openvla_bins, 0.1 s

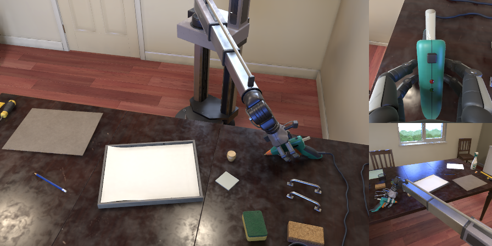R 432 113 1377, 62 61 49, -6 66 -75, 47, tips 18 -32 146, 18 32 147, -18 32 147, -18 -33 147. Camera 1025, -1 -75 -66

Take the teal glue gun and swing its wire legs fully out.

128 129 128 128 127 129 95 128 128 128 128 128 128 128 128 128 128 128 128
